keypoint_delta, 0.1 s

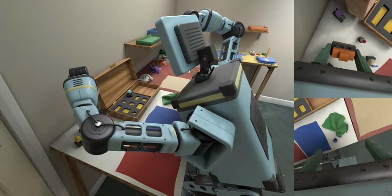R 244 263 920, 0 100 0, 54 0 84, 110. L -279 469 609, 1 98 17, 100 -1 -4, 59. Base. Camera 1374, 1 55 84, 100 -3 0

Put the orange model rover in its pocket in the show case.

R500500500 L522488512490500508501500493 B500500500
